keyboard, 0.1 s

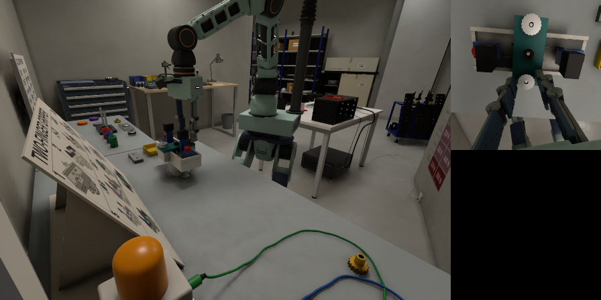R -121 221 662, 0 100 0, -85 0 53, 35. Base. Camera 349, 0 38 92, 100 -1 0

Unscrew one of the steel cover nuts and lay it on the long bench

> x35
